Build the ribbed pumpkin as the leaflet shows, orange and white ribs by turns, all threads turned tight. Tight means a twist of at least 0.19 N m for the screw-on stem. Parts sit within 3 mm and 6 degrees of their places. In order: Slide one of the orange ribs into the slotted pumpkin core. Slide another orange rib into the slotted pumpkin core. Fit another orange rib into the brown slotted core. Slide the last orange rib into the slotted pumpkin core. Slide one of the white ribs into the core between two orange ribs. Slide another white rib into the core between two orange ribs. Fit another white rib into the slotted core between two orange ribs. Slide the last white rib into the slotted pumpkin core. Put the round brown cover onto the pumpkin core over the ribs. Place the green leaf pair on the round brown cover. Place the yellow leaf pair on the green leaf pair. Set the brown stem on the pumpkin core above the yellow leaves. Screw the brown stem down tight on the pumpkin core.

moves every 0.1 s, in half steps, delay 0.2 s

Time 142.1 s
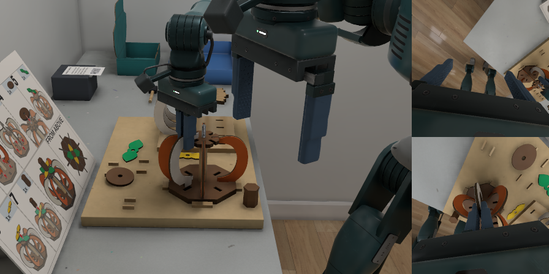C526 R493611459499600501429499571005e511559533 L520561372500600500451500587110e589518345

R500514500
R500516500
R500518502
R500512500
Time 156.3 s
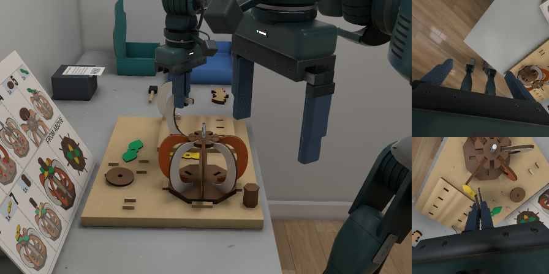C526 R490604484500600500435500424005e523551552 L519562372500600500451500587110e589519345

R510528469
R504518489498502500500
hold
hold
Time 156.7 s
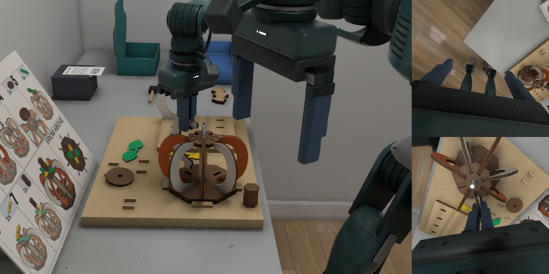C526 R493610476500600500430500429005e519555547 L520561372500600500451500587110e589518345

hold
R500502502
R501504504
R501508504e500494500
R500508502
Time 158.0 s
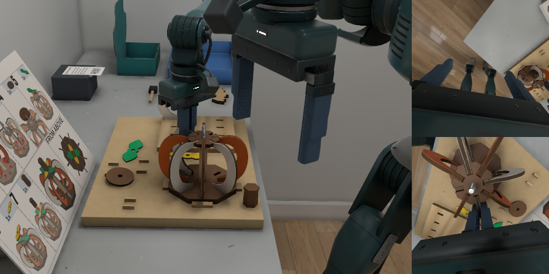C526 R493615476500600500430500429005e519555547 L520561372500600500451500587110e589519345

R500500500500500500521
hold
hold
hold
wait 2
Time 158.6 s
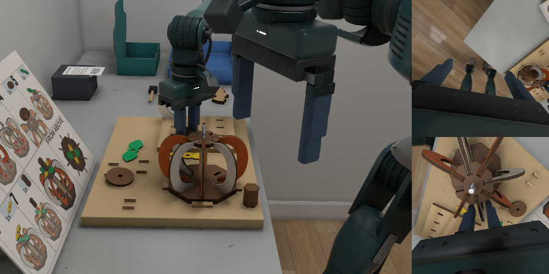C526 R493615476500600500430500429026e519555547 L520561372500600500451500587110e589519345

R500492500
R500478500
R498464509500496500500
R495452526500490500500
R491450553500480500500
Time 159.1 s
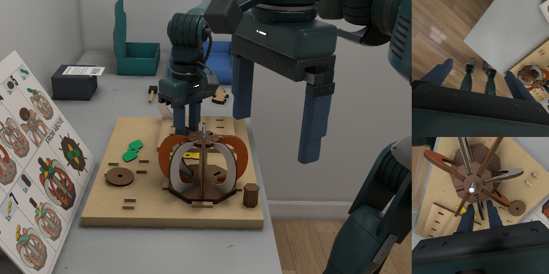C526 R493613476500600500430500429026e519554547 L519562372500600500451500587110e589519345

R486454585500468500500
R483466606500460500500
R481474617500458500500
R479484619502458500500
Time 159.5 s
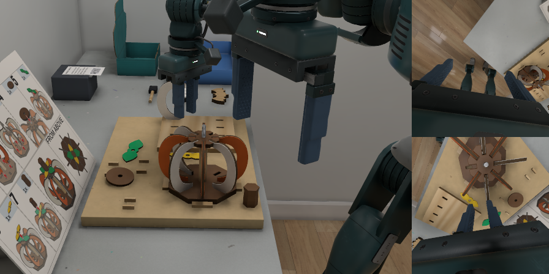C526 R491604487500600500440500420026e525550555 L519562372500600500451500587110e589519345

R478492622502456500500
R478502622500456500500
R478510622500456502500
R479518617500458502500
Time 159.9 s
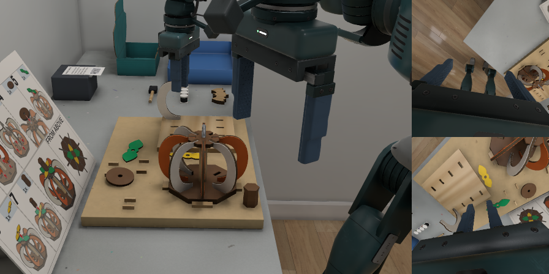C526 R487600511500600500467500405026e540543566 L520561372500600500451500587110e589519345

R481524607500464500500e532494515
R484524585500476500500
R488518556500488502500
R496512530
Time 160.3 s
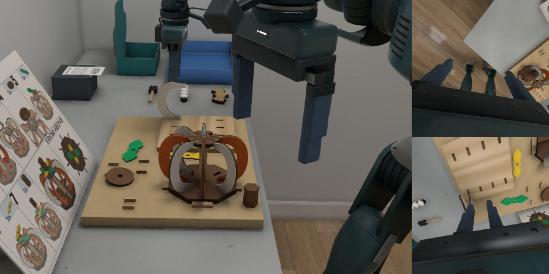C526 R483603536501600499496499400026e550539571 L520561372500600500451500587110e589518345

R498506511
R498502502502500500500
hold
hold
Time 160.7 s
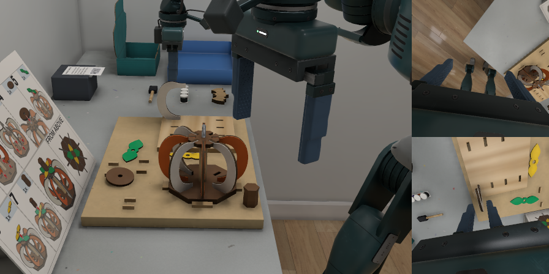C526 R481606544500600500501500400026e551539572 L520562372500600500451500587110e589518345

R502520500
R502540500502500498500
R502546500
R500538500502500500474
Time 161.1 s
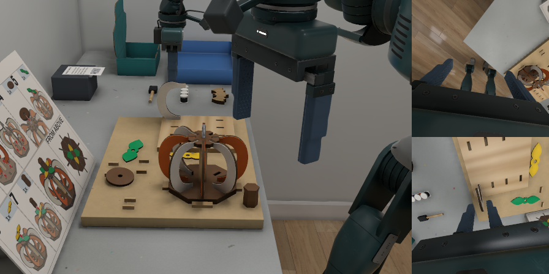C526 R482607544500600500501500400026e551539572 L520561372500600500451500587110e589518345

R500522500
R500508500500500500500
hold
hold
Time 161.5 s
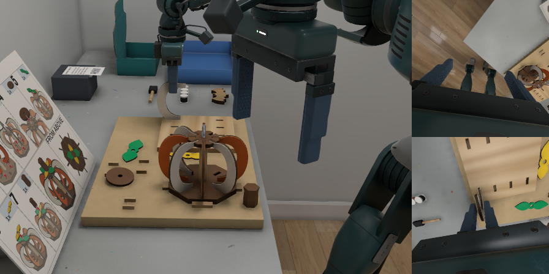C526 R482615544501600501501501400012e549540571 L520561372500600500451500587110e589518345

hold
hold
R500492500
R502482500
R502464498500504500500
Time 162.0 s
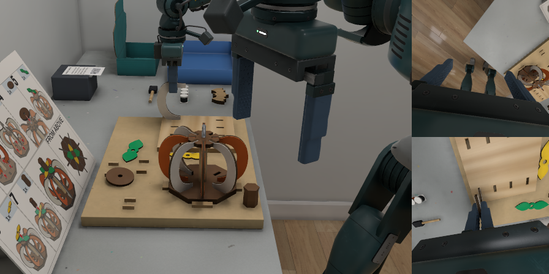C526 R482615544501600501501501400005e549540571 L520561372500600500451500587110e589518345

R504452491500510500500
R516446472500534500500
R529448448500562498500
R542454429500586498500
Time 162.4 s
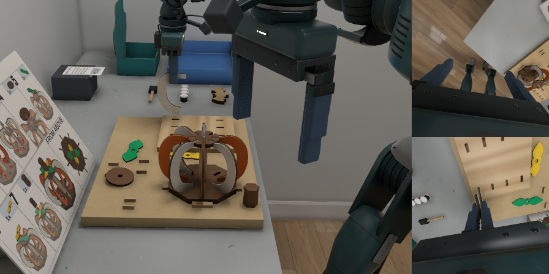C526 R482607543501600501496501400005e550539571 L519561372500600500451500587110e589518345

R550460419498596498500
R553470414498600500500e500504500
R555480414500600498500e489510496
R554490410500600498500e478512493
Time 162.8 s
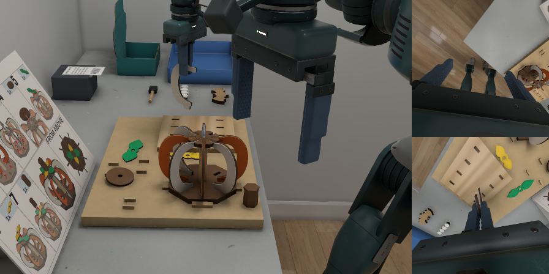C526 R491598528501600500439501421005e552538572 L519562372500600500451500587110e589518345

R552500411500600498500e468512487
R547508410500600500500
R543516408500598500500
R538522405500598500500
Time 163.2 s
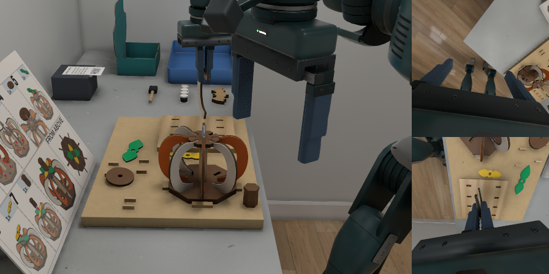C526 R502596509501600500402501480005e548540570 L520562372500600500451500587110e589518345

R530532405500598498500
R523538403498596498500
R514542415500574500500
R507542431500544500500e445528445
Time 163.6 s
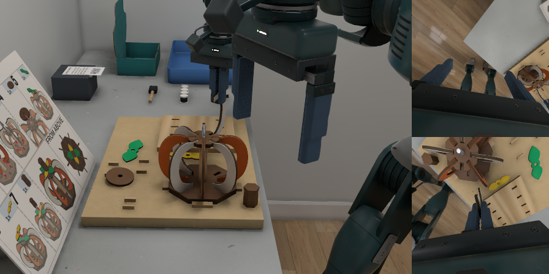C526 R509601489500600500412500548005e535546563 L520561372500600500451500587110e589519345

R501534457500518500500
R497524478
R497514495498502500500
hold
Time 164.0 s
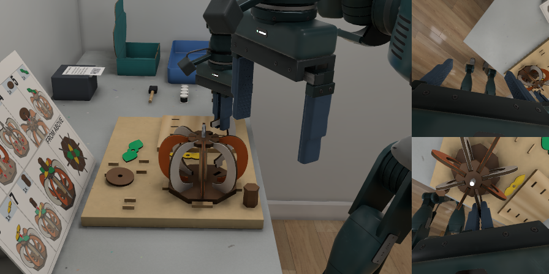C526 R510610476500600500429500570005e522553551 L519562372500600500451500587110e589519345

R500500500
hold
hold
hold
R498502500502500500500
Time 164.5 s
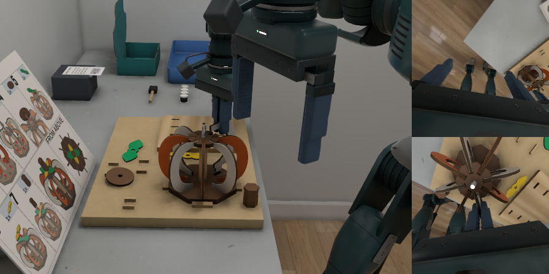C526 R510610476500600500429500570005e522553551 L520562372500600500451500587110e589519345

R496506501
R498508500
R500508500500498502500
R500510500
R500512500500500500500
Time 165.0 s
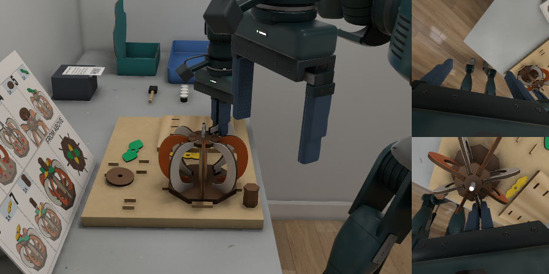C526 R510612476500600501429500570005e522553551 L519562372500600500451500587110e589519345

R500516500
R500518500
hold
hold
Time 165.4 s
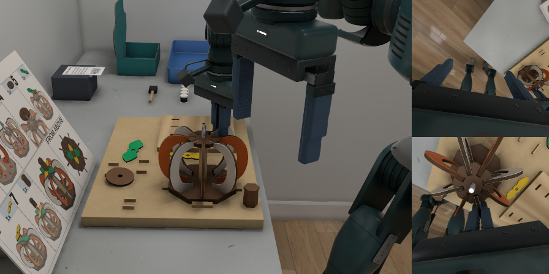C526 R510614476500600501429499570005e522554551 L520561372500600500451500587110e589519345

hold
R500502500500500500520
hold
hold
hold
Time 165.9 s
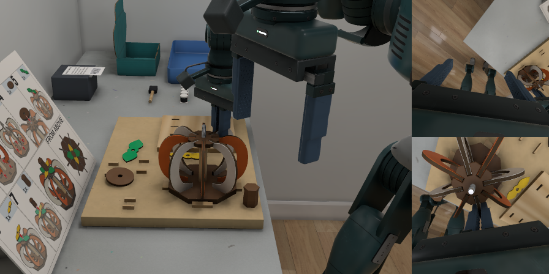C526 R510615476500600501429499570005e522554550 L520561372500600500451500587110e589519345

hold
hold
R500492500
R500478500
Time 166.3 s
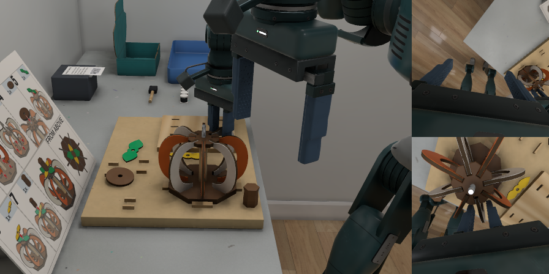C526 R510615476500600501429499570025e522554550 L520561372500600500451500587110e589519345

R492458500500506500500
R481438496500514502500
R457426491499528504500
R429424485497542507500
